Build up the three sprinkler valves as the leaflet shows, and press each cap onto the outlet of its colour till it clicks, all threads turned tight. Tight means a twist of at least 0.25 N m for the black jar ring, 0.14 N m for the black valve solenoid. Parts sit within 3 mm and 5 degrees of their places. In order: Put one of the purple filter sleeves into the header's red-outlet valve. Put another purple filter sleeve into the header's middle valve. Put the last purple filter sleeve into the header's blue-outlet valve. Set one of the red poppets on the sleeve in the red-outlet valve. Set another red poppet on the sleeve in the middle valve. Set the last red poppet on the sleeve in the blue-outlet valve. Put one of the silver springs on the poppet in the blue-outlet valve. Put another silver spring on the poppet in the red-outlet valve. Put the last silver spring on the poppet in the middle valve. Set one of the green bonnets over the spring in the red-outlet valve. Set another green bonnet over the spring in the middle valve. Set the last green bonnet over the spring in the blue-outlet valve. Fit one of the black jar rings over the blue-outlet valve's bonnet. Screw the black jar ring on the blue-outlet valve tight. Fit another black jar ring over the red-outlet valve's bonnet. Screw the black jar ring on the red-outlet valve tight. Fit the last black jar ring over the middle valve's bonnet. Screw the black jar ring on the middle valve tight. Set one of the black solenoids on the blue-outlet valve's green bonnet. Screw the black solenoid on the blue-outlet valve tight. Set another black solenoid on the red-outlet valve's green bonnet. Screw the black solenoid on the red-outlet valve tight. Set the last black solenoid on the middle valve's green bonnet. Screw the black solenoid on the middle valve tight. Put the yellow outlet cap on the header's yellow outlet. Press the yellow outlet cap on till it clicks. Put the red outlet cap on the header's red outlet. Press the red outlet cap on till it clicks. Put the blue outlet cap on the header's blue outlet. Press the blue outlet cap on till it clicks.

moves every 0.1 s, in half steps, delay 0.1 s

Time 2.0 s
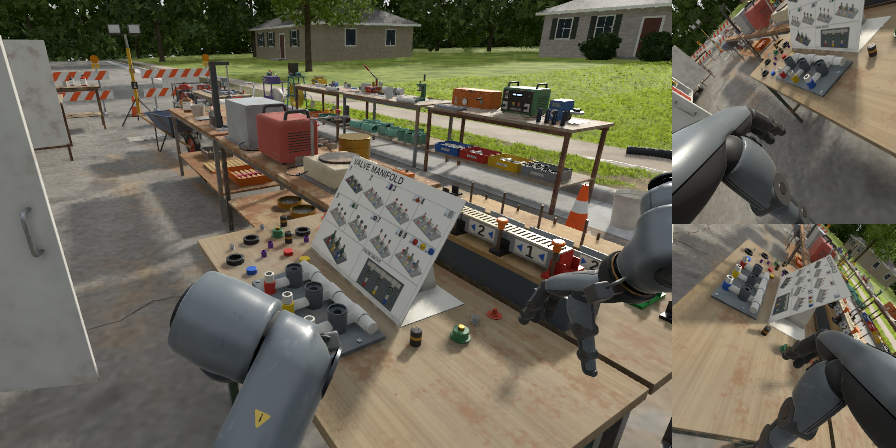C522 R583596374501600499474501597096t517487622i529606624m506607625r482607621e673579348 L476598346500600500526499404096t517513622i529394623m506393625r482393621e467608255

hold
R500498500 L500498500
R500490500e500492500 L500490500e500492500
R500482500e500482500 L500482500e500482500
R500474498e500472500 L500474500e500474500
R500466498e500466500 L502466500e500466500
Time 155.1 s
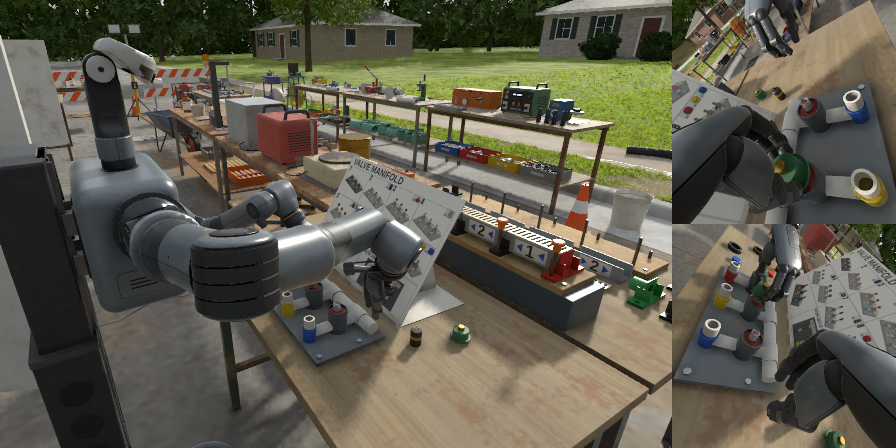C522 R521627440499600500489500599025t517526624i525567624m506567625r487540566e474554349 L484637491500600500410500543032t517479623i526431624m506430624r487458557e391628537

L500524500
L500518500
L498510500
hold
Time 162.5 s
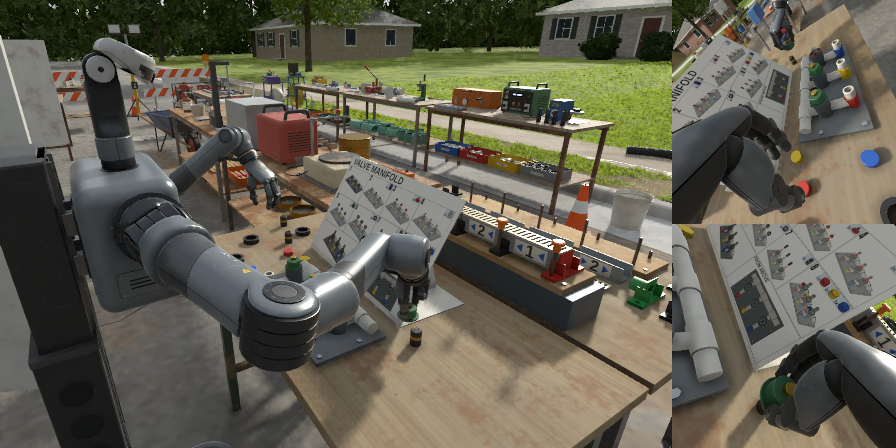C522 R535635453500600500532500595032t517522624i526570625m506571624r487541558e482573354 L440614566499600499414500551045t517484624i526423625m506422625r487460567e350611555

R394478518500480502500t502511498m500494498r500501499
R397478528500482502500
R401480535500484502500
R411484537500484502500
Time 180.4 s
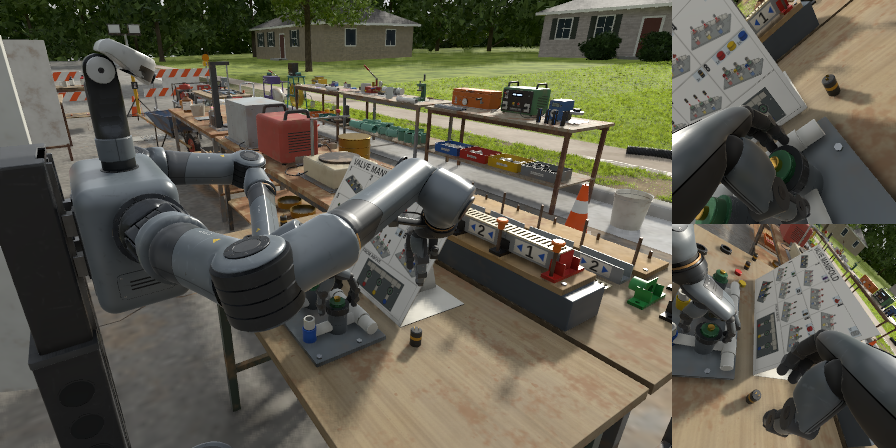C522 R541601435499600500499500600046t517516624i526578625m506578625r487540567e479559352 L501642464500600499423499437069t517496623i527411625m506411625r487460567e439576528

hold
hold
L500500500500500500500t499497500i500502500m500502499
L502500502t499494500i500505500m500505499
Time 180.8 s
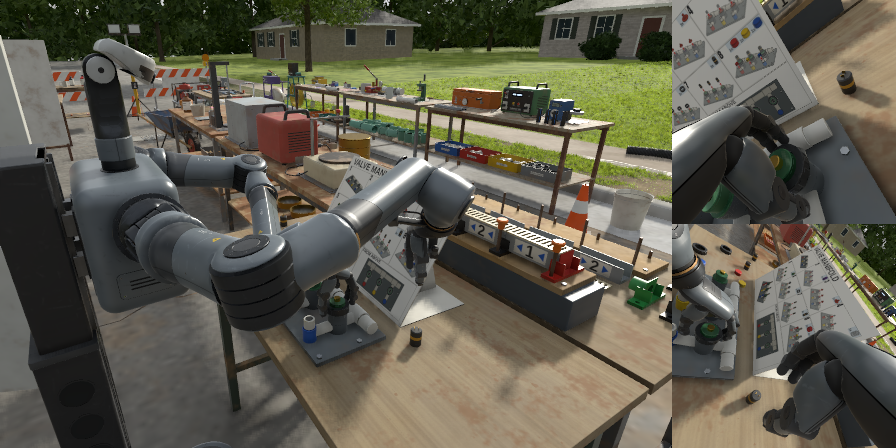C522 R541601436499600500499500600046t517516624i526578625m506578625r487540567e479559352 L501642464499600500426499432068t517496623i527411625m506411625r487460567e439577527

Lt500494500m500505500
Lt500495500i500505500m500505500
Lt500495500i500505500m500505500
L500500500t500495500i500505500m500499500
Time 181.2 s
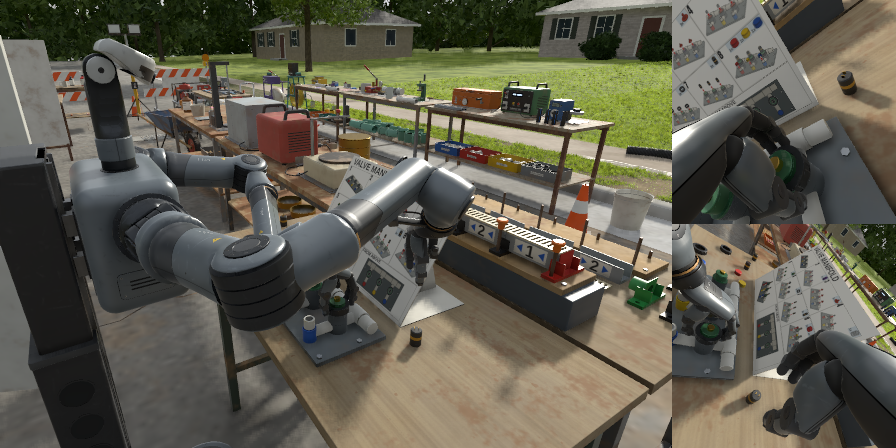C522 R541601436499600500499500600046t517516624i526578625m506578625r487540567e479559352 L501642465499600500427499432056t517489623i527417625m506416625r487460567e439577527

L500500500500502500500t500496500i500501500m500499500
L500500498500506500500t500496500i500502500m500503500
L498500498500524500500t501486499i499507500m500508499r500500497
L496500499500546500500t502477497i499513499m500513498
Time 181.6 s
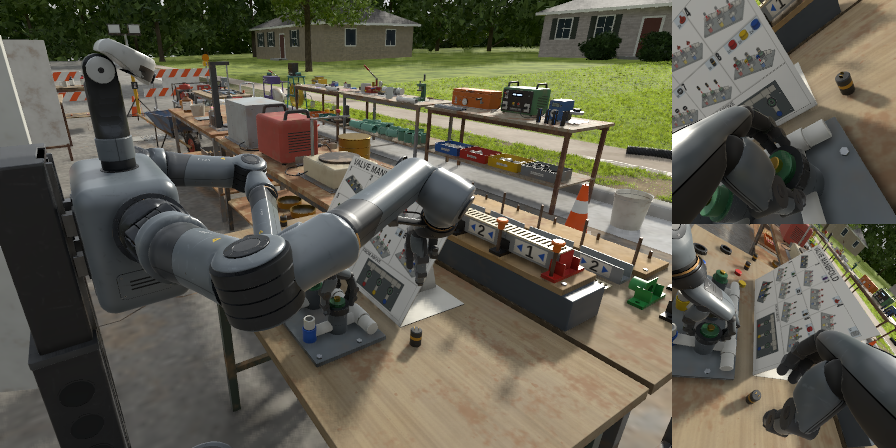C522 R541601436499600500499500600046t517516624i526578625m506578625r487540567e479559352 L501642465499600500421499439053t517487623i527418625m506416625r487459566e439576528

L496500499500574500500t502475495i499514498m500514497r500500497e474472556
L496500501500598500500t502474495i499515498m500515497r500500497
L494500503498606500500r500500497e460466567
L496500503498608500500r500500497
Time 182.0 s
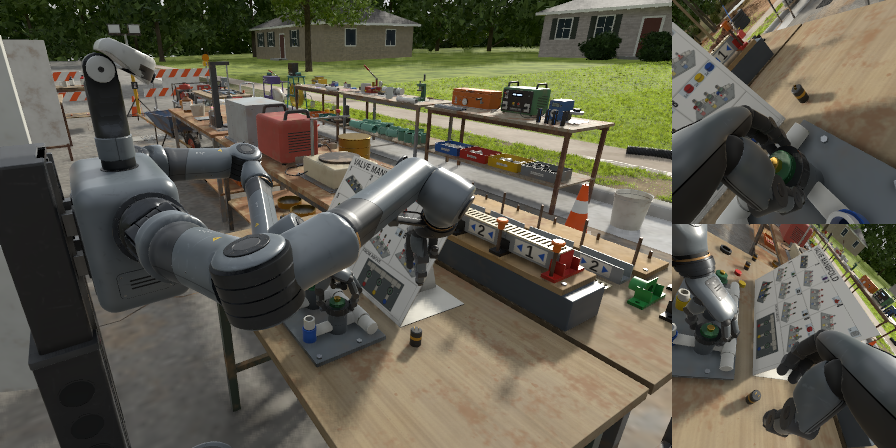C522 R541601436499600500499500600046t517516624i526578625m506578625r487540567e479558352 L500642465499600500400499502051t517485624i527419625m506417624r487459562e431570542

Re500500500 L496502503498604500500r500500497e474452534
L496504503498596500500
L496504503498580500500r500499497
L498502502500560502500
